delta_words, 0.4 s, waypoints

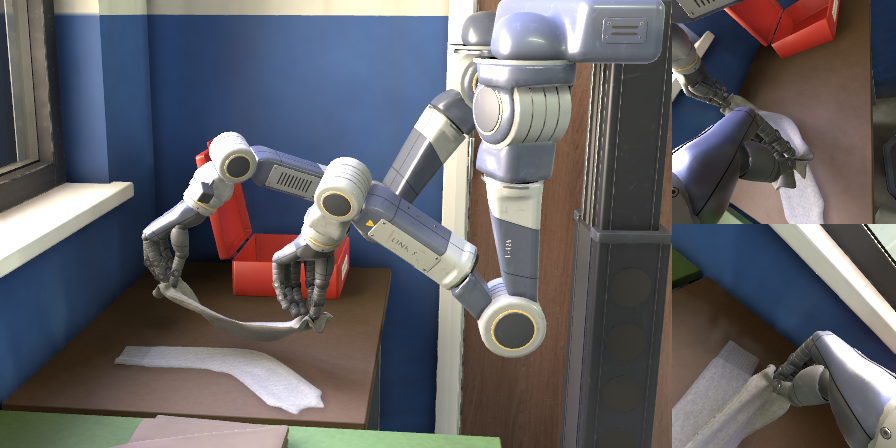R -282 443 1411, 0 100 0, -100 0 6, 0, tips 14 38 125, 20 51 126, 4 50 125, -12 47 122, -27 49 109. L -35 443 1272, 0 100 1, 52 1 -86, 0, tips 14 -37 125, 21 -51 126, 3 -50 125, -12 -47 122, -28 -49 109. Base. Camera 1362, 0 24 97, 100 0 0

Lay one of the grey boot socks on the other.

R left 1 down 1 near 9 tipaway 0t503519493i500489496m500497499r500500500l500501500 L right 2 down 1 near 7 tipaway 0t502480493i499510497m501503499r500499500l500499500 B500500500
